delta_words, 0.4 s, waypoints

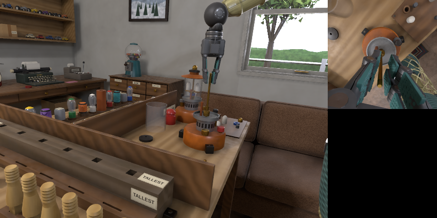R 184 101 846, 0 100 -2, 100 0 -4, 18. Camera 358, 1 27 96, 100 -5 0

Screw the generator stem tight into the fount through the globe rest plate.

R left 12 down 1 near 7 ccw 55
